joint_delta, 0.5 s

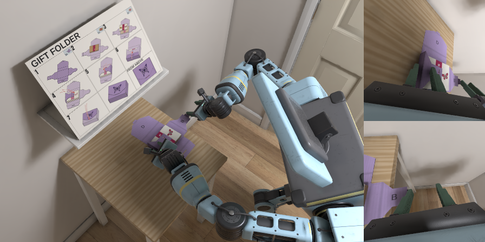R joints 83 71 -64 132 -151 101 88, 472 -423 22, 48 -53 -70, -61 -77 17, 58. L joints 118 -7 -99 53 -79 32 27, 639 -208 34, 29 -69 -66, -55 -69 48, 29. Torso joints 322. Base. Camera 602 549 1311, -5 -57 -82, -100 5 2

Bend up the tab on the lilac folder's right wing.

R508472501486498515494501 L494491496485500506493499 B500500500
